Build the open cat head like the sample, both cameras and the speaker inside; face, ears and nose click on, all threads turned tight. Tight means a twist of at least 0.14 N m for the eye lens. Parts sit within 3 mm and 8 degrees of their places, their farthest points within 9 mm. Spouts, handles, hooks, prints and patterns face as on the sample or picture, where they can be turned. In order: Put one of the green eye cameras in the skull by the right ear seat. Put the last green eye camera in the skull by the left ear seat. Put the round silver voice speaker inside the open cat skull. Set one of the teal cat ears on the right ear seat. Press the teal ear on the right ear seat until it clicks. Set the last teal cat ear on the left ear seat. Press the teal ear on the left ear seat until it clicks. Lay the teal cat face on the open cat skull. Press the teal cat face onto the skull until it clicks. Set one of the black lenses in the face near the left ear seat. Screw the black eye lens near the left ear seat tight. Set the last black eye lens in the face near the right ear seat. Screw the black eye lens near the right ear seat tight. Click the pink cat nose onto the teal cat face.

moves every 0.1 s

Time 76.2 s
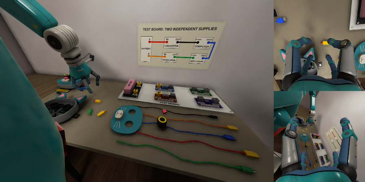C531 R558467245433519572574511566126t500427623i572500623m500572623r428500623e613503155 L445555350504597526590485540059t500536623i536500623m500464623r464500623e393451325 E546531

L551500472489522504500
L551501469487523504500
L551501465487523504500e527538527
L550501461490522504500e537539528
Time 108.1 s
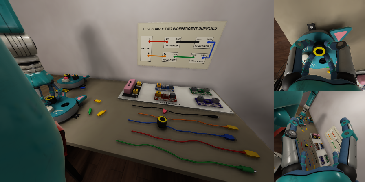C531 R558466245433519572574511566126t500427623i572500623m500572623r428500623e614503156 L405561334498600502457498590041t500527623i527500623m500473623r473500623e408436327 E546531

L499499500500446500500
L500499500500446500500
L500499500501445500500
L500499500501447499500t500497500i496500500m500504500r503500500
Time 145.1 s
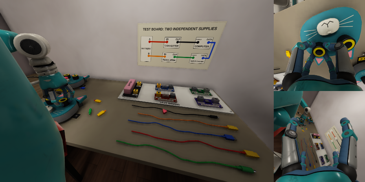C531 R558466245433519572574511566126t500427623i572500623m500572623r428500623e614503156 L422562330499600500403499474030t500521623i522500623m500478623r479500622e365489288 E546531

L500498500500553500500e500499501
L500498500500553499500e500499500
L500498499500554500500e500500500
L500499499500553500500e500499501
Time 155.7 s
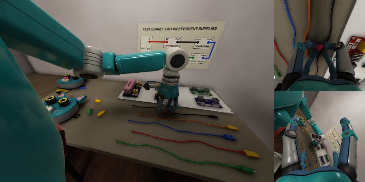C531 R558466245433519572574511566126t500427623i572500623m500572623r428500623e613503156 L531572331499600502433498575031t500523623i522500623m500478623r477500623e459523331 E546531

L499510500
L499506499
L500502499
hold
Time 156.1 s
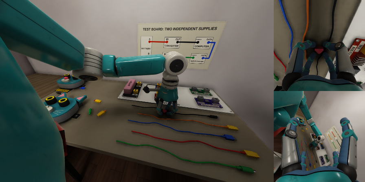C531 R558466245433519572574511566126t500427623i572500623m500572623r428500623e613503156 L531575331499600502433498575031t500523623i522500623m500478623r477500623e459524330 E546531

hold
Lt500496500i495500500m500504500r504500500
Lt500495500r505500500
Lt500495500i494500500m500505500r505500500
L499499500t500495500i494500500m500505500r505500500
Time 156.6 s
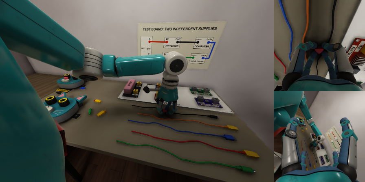C531 R558466245433519572574511566126t500427623i572500623m500572623r428500623e613503156 L531575331499600502433498575022t500518623i517500624m500482623r482500623e459524330 E546531

Lt500495500i494500500m500505500r505500500
Lt500495500i494500500m500505500r505500500
Lt500495500i494500500m500505500r505500500
Lt500497499i495500498m500504498r505500498
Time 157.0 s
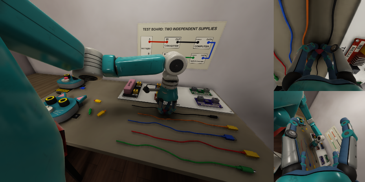C531 R558466245433519572574511566126t500427623i572500623m500572623r428500623e613503156 L531575331499600502433498575015t500513624i513500625m500485624r485500624e459524330 E546531

Lt500493495i488500492m500512493r512500493
Lt500488492i481500487m500519488r519500488
Lt500488493i481500488m500520488r521500488
Li483500490m500520488r521500488
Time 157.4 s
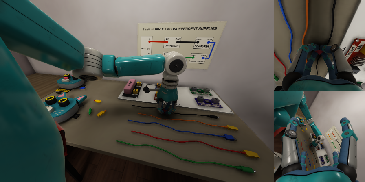C531 R558466245433519572574511566126t500427623i572500623m500572623r428500623e613503156 L531575331499600502433498575011t500510622i510500622m500486623r485500623e459524330 E546531

Lt500491495r520500488
hold
Lm499520488
L500497499
L500491499500501499500
L499483500501501499500
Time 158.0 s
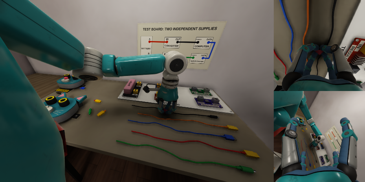C531 R558466245433519572574511566126t500427623i572500623m500572623r428500623e613503156 L531573331500600502434499575011t500510622i510500622m500486623r485500623e459524330 E546531

L494472504503503496500
L487464508506506492500i484499490m499520488r520499488
L476461514511512490500i484499490m499520488r520499488
L465463519515518489500i484498490m498520488r520499488
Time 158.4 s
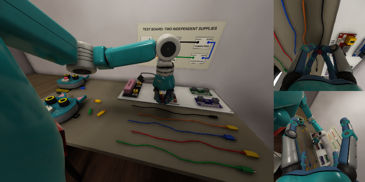C531 R558466245433519572574511566126t500427623i572500623m500572623r428500623e613503155 L526560334510599511441497581011t500510622i511500622m500486623r485500623e449519335 E546531

L457472521517522492500i484498491m498520488r520498488
L452482519517523496500i484498491m498520488r520498488
L450490516516523501500i484498491m498520488r520498488
L448495512513522507500i484498491m498520488r520498488
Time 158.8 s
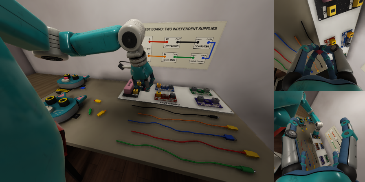C531 R558466245433519572574511566126t500427623i572500623m500572623r428500623e613503156 L507551343523593528471479593011t500510622i511500622m500486623r485500623e423507339 E546531

L447497508507522512500i484498491m498520488r520498488
L446498505502523515500i484498491m498520488r520498488
L444499502497523516500i484498491m498520488r520498488
L441500498493523517500i484497491m498520488r520498488
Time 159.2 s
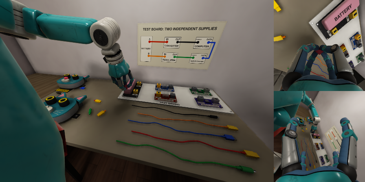C531 R558466245433519572574511566126t500427623i572500623m500572623r428500623e613503156 L486551345515595528504471596011t500510622i510500622m500486623r485500623e405488337 E546531

L439500494489524516500i484497491m497520488r521497488
L437500491487525513500t499492496i484497491m497520488r521497488
L435500487487525509500t499492496i485497491m497520488r521497488
L433500483488525506500t499492496i485497491m497521488r521497488
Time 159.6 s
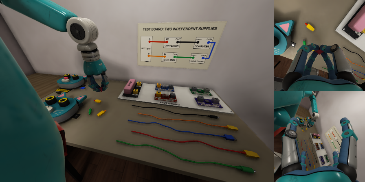C531 R558466245433519572574511566126t500427623i572500623m500572623r428500623e613503156 L456552341500600507546494588011t500511622i511500622m500486623r486500623e394462330 E546531

L431499478492525503500t499492495i485497491m497521487r521497487
L429499475497525501500t499492495i485497491m497521487r521497487
L431498473499524500500t499492495i485497491m497521487r521497487
L435498473499522500500t499492496i485497492m497520488r521497488
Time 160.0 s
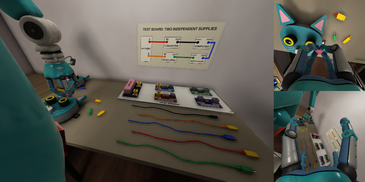C531 R558466245433519572574511566126t500427623i572500623m500572623r428500623e613503156 L425552330497600499575503566011t500511622i511500622m500486623r486500623e400433319 E546531

L451500478500517500500t499492496i485497492m497520488r521497488
L470503485500511500500t499492496i485497491m497520487r521497487
L486507492t499492496i485497491m497521487r521497487
L495509497t499492496i485497491m497520488r521497487
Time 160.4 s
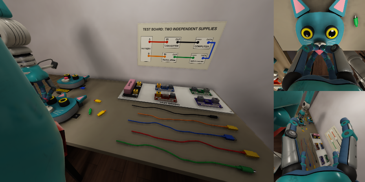C531 R558466245433519572574511566126t500427623i572500623m500572623r428500623e613503156 L410553323496600499586503552012t500511622i511500623m500486622r486500623e401429317 E546531

L499507500t499492496i485497492m497520488r521497488
L500505500t499492496i485497492m497520488r521497487
L501502500500501500500t499492496i486497492m497520488r521497487
L500500500t499492496i486497492m497520488r521497487
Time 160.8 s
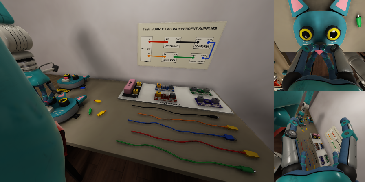C531 R558466245433519572574511566126t500427623i572500623m500572623r428500623e613503156 L410556323496600499586504551012t500511622i511500623m500486622r486500623e399432318 E546531

Lt499492496i486497492m497520488r521497487
Lt499492496i486496492m497520488r521497487
Lt499492496i486496492m496520488r521497487
L500501500500499499500t499492496i486496492m496520488r521497487
L500504501t499492496i486496492m496520488r521497487
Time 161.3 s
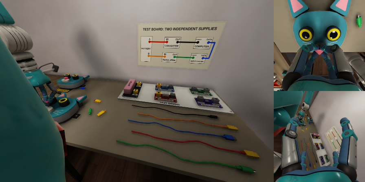C531 R558466245433519572574511566126t500427623i572500623m500572623r428500623e613503156 L410557323497600499585503552012t500511622i511500623m500486622r486500623e399433318 E546531

L500506501500499499500t499492496i486496492m496520488r521497487
L501506500t499492496i486496492m496520488r521497487
L501505500t499492496i486496492m496520488r521496487
L500503500t499492496i486496492m496520488r521496487
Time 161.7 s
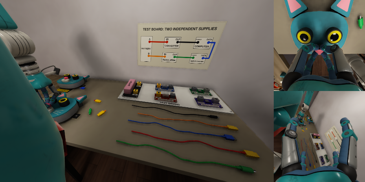C531 R558466245433519572574511566126t500427623i572500623m500572623r428500623e613503156 L411560324498600499585503552012t500511622i511500623m500486622r486500623e397436319 E546531

Lt499492496i486496492m496520488r521496487
Lt499493496i486496492m496520488r521496487
Lt499493496i487496492m496520487r521496487
Lt499493496i487496493m496520488r521496487
Lt499493496i487496493m496520488r521496487
Lt499493496i487496493m496520488r521496487
Lt499496498i493498496m498511494r511498494
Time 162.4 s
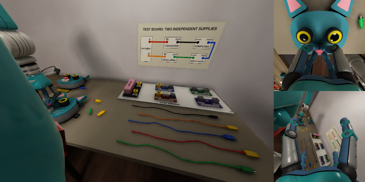C531 R558466245433519572574511566126t500427623i572500623m500572623r428500623e613503156 L411560323498600499585503552012t500511622i511500623m500486623r485500623e397436319 E546531

Lt500500501i499500500m500501500r501500500
Lt500502500i501500500m500499500r499500500
Lt500503500i503500500m500498500r498500500
Lm500498499r498500499
Lt500502500
Lr499500500
Lt500501500i503500500r501500500
L499497500t500502500i503500500m500501500r500500501
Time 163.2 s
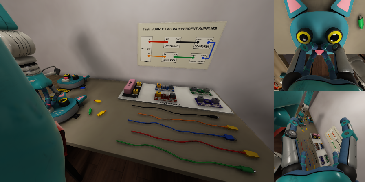C531 R558466245433519572574511566126t500427623i572500623m500572623r428500623e613503156 L411560324498600499585502552020t500515622i515500623m500482622r482500623e397436319 E546531

L499494500m500500501
L500490500
L500487499i501500500e507488495
L500488499e506489495
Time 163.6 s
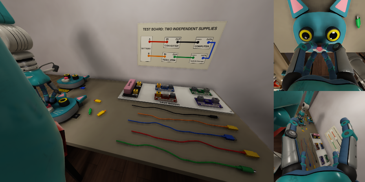C531 R558466245433519572574511566126t500427623i572500623m500572623r428500623e613503156 L411556323498600499585503552021t500517622i517500623m500482623r482500623e399432318 E546531

Lt500501501e503495498
L499498500
hold
Lt500495500i496500501m500505500r506500500
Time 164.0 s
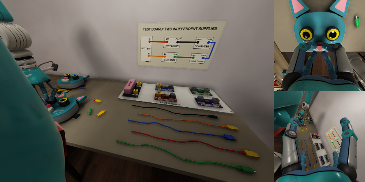C531 R558466245433519572574511566126t500427623i572500623m500572623r428500623e613503156 L411555323498600499585503552022t500518623i517500623m500482623r482500624e400431318 E546531

hold
Lt500494500i495500500m500505500r506500500
Lt500495500i494500500m500506500r506500500
Lt500495500i494500500m500506500r506500500
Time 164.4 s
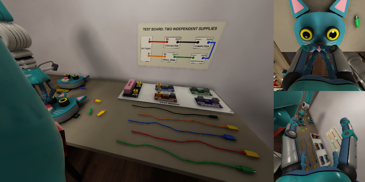C531 R558466245433519572574511566126t500427623i572500623m500572623r428500623e613503156 L410555323498600499585503552008t500510623i512500624m500488624r489500624e400431318 E546531

L500499500t500494500i494500500m500506500r507500500
Lt500494499i493500499m500506499r507500499
Lt500495499i493500499m500506499
L499500499t500495497i492500496m500508496r509500495
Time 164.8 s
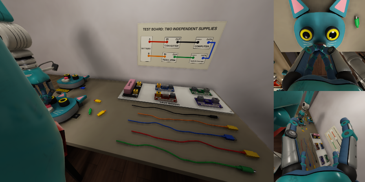C531 R558466245433519572574511566126t500427623i572500623m500572623r428500623e613503156 L411555324498600499585503552001t500507624i508500625m500492624r492500625e400431318 E546531

L499501497501499499500t500494497i492500495m500508496r510500495
L499503497i492500495m500508496
L500506497501500499500i492500496
L500508498
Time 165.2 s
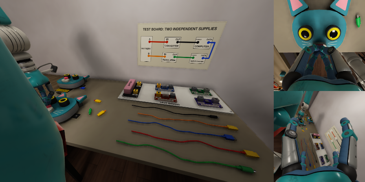C531 R558466245433519572574511566126t500427623i572500623m500572623r428500623e613503156 L410557323499600501585501553000t500507624i507500624m500493624r494500624e397433317 E546531

L500509500t500495497m500507496r508500496
L500511500t500489494i484500491m500515491r516500491
L500513500500500499500t500477484i468500475m500531475r532500474
L500514500t500468471i459500455m500541455r542500454
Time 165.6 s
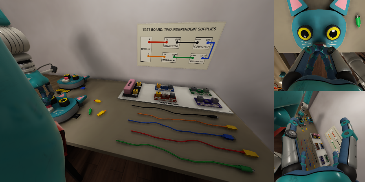C531 R558467245433519572574511566126t500427623i572500623m500572623r428500623e613503156 L410557323499600502585500553000t500505623i506500623m500495623r495500623e396434318 E546531

Lt500468470i459500453m500541453r542500452
L499511502t500469471i459500454m500540454r542500453
L499506502m500540455
L499500502
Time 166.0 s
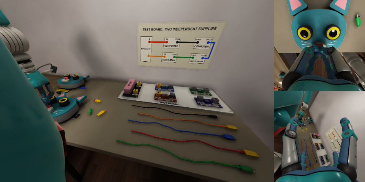C531 R558467245433519572574511566126t500427623i572500623m500572623r428500623e613503156 L410557322499600501585500553000t500504622i505500623m500495623r495500623e396434317 E546531

L499494502
L499491501
L500491500
L500494499
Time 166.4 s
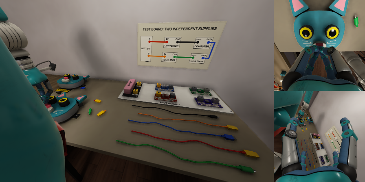C531 R558466245433519572574511566126t500427623i572500623m500572623r428500623e613503156 L410555323499600501585500553000t500504623i505500623m500495623r495500623e398431316 E546531

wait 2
L500499500t500471474i462500459m500538459r540500457
Lt500476480i467500469m500532469r534500467
Lt500482487i474500479m500525479r527500478
Lt500489492i482500488m500517488r519500487e505500504
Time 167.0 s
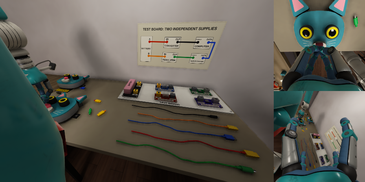C531 R558466245433519572574511566126t500427623i572500623m500572623r428500623e613503156 L410554322499600501585500553000t500505623i506500623m500495623r495500623e399430316 E546531

Lt500495496i492500495m500508495r509500494e510499507
Lt500498498i496500498m500503498r505500498e511498507
Lm500504497r505500497e510499507
L499499499i496500497e509499506
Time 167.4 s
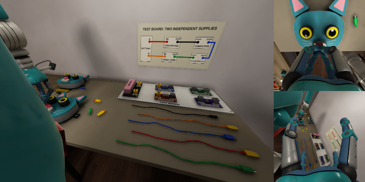C531 R558466245433519572574511566126t500427623i572500623m500572623r428500623e613503156 L410554323499600501585500552001t500507623i507500624m500493623r493500624e403429319 E546531

Le508499505
Lm500505497
Le507500505
L499499500i495500498
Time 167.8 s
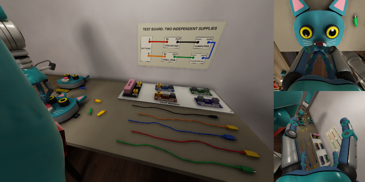C531 R558466245433519572574511566126t500427623i572500623m500572623r428500623e613503156 L410554323499600502585500552001t500507623i508500623m500493623r493500624e407429321 E546531

Lt500497498e508500505
L499499500500499500500r505500497
L499499499
Le507500504
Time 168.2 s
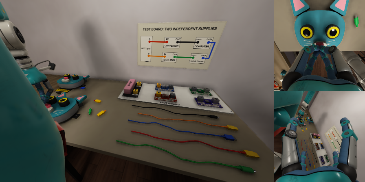C531 R558466245433519572574511566126t500427623i572500623m500572623r428500623e613503156 L410554323499600501585500553001t500507623i508500623m500493623r493500624e409429322 E546531

Lt500497498
Lt500501500i500500501m500499501r500500501
L500499500500500501500t500499500i498500501m500501501e508500504
L499498499t500499500i498500500m500501500r501500500e510500505
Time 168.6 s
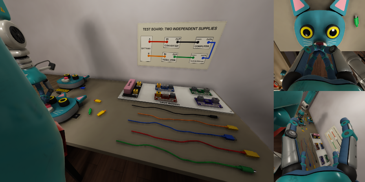C531 R558466245433519572574511566126t500427623i572500623m500572623r428500623e614503156 L410554323499600501585500553004t500509623i508500625m500491624r492500625e412429324 E546531

L499494499m500503499e506495500
L500488500500500499500t500498499r502500499e502489492
L497478501
L493469503500500500500r502500499
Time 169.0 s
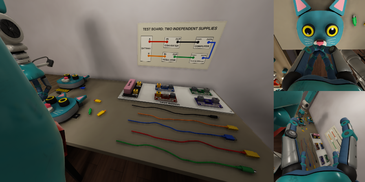C531 R558466245433519572574511566126t500427623i572500623m500572623r428500623e614503156 L410549323499600501585500553003t500508623i508500625m500492624r492500625e413424320 E546531

L483468507501501502500
L473472511502501503500t500504499i505500499m500495499r495500499
L468479513503500503500t500513499i513500499m500487499r486500499e482489471
L468486512503500503500t500521500i521500500m500479500r478500500e473497472
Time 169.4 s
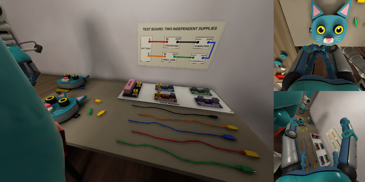C531 R558466245433519572574511566126t500427623i572500623m500572623r428500623e613503156 L400538327496600504585501553011t500513622i512500624m500488623r488500624e409415306 E546531

L469491512503500504500t500525500i526500500m500474500r474500500e474503477
L470493512503500504500t500525500i527500500m500473500r473500500e489502491
L471493512503500503500t500522500i525500500m500475500r476500500e504500504
L471491512503500503500i516500499r484500499e511498510
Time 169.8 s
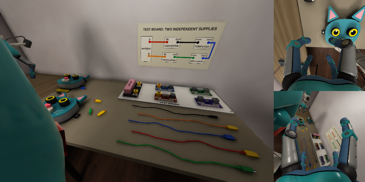C531 R558466245433519572574511566126t500427623i572500623m500572623r428500623e614503156 L387535332491599508585503553072t500543623i541500624m500458624r458500624e403416301 E546531

L473491510503500503500m500492499e512499511
L478491508503501502500t500502500e507499507
L486494505502501501500r499500500
L493497502501500501500
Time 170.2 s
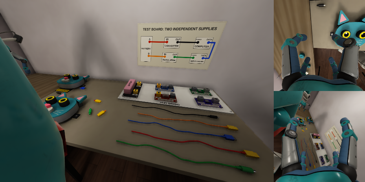C531 R558466245433519572574511566126t500427623i572500623m500572623r428500623e613503156 L377531335488599512585504553086t500550623i550500623m500451623r450500623e406415303 E546531

Lt500499500r501500500
hold
Li499500500
hold
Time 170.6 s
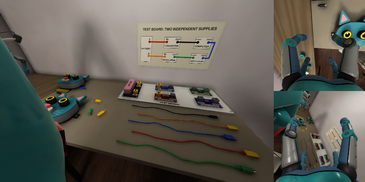C531 R558467245433519572574511566126t500427623i572500623m500572623r428500623e613503156 L377531336488598512585504553085t500549623i550500623m500450623r450500623e406415304 E546531

hold
hold
hold
hold
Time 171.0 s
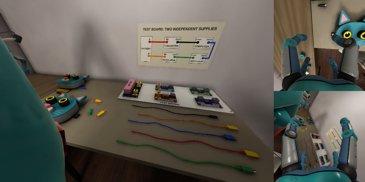C531 R558467245433519572574511566126t500427623i572500623m500572623r428500623e613503156 L377531336488598512585504553085t500549623i549500623m500450623r451500623e406415304 E546531

hold
hold
hold
hold
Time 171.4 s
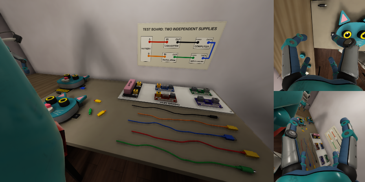C531 R558467245433519572574511566126t500427623i572500623m500572623r428500623e613503156 L377531336488598512585504553085t500549623i549500623m500450623r451500623e406415304 E546531

done
